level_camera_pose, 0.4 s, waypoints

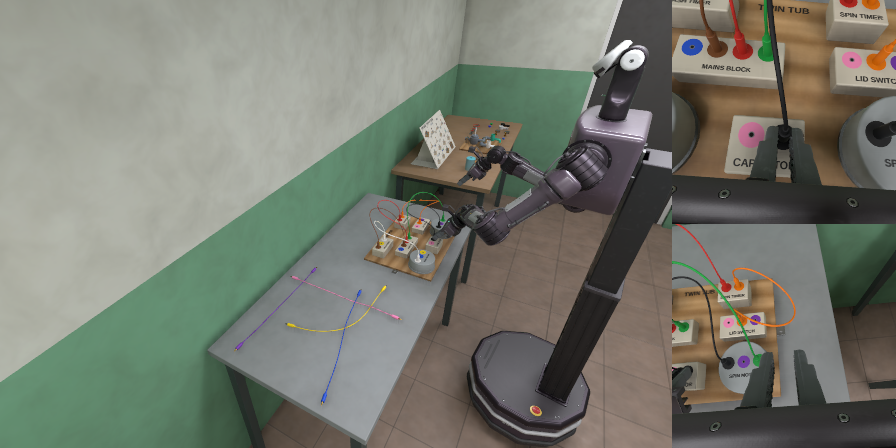R 562 836 1573, -53 78 32, 52 0 85, 19. L 424 1022 1397, -54 78 32, 51 1 86, 11. Base. Camera 1095, -2 56 83, 100 4 0
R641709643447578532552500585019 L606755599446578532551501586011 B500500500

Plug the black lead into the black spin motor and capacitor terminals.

R640709644447579532552500585019 L606759599447579530552502585000
